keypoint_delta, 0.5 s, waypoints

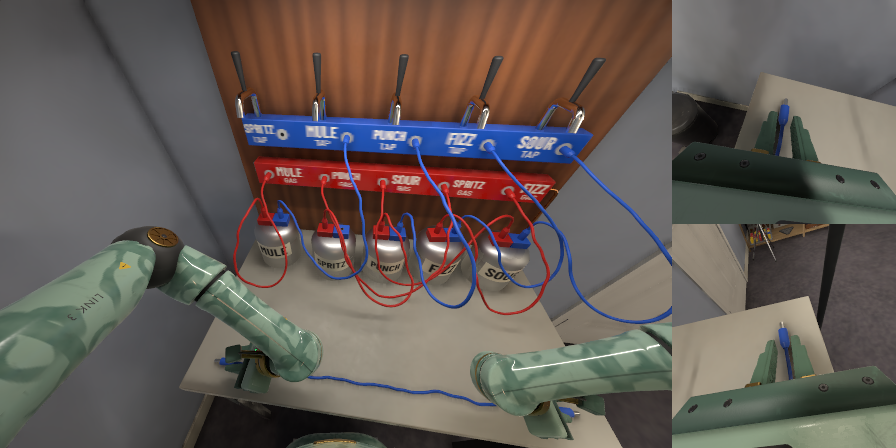R 443 574 68, 79 60 -10, -12 -1 -99, 21. L -229 573 151, -79 61 11, 12 -2 99, 20. Base. Camera 616, 0 69 72, 100 0 0

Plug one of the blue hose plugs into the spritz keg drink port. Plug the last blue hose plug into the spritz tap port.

R525528497500500507502500507 L476528507500500497501500497 B500500500
